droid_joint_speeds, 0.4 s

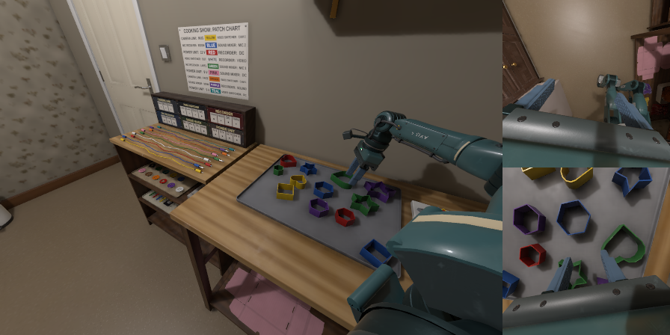R joints 91 91 -94 70 -77 82 -65, 368 -634 86, 16 16 -97, 68 -74 -1, 51. L joints 8 113 13 105 118 -103 19, 332 434 296, 0 0 -100, 0 -100 0, 110. Torso joints 326. Base. Head -32 33. Camera 105 -47 474, 71 -44 -55, -53 -85 0

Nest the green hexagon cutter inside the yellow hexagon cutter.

[-0.11, -0.49, 0.06, -0.19, 0.05, -0.25, 0.57, 0.53, 0.00, 0.00, 0.00, 0.00, 0.00, 0.00, 0.00, 0.00, 0.000, 0.000, 0.000, 0.000, 0.00, 0.00]
